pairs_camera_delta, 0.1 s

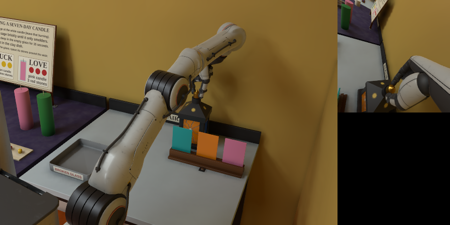R 117 -86 1431, -5 89 44, -54 -40 74, 13, tips 22 43 177, 21 91 179, 10 63 89, -14 60 80, -31 60 72. Base. Camera 1667, 4 -89 -45

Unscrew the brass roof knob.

position x=+0 y=+0 z=-1 rotation rx=+0.1 ry=+10.8 rz=+5.2 grip=+5 thumb thumb_x=+0 thumb_y=-4 thumb_z=+0 index index_x=+0 index_y=+4 index_z=-1 middle middle_x=+0 middle_y=+0 middle_z=+3 ring ring_x=+0 ring_y=-2 ring_z=+3 little little_x=+0 little_y=-1 little_z=+2 | base forward=+0 left=+0 turn_left=+0.0
